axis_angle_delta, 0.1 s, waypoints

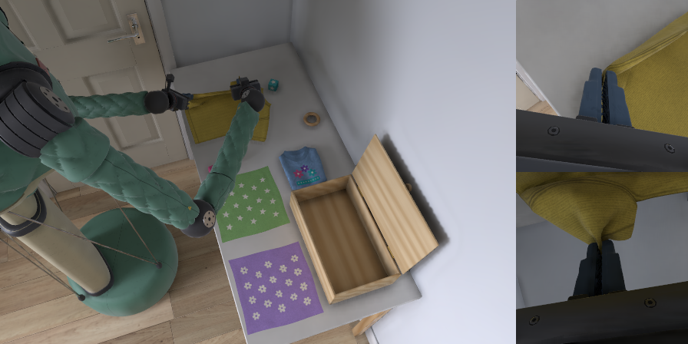R 782 -1 884, 32 84 -44, -94 35 0, 3. L 591 94 842, 74 26 -62, 35 -94 3, 4. Base. Camera 124 -980 2155, 31 41 -86, 79 -61 -1

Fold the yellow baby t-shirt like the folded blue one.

right position: 0.4 1.1 -0.1; rotation: -0.62 -0.62 -0.49 0.2; gripper: 0.0
left position: 0.5 1.2 -0.1; rotation: -0.37 0.15 0.92 0.7; gripper: 0.6
base: -0.4 -1.0 0.0
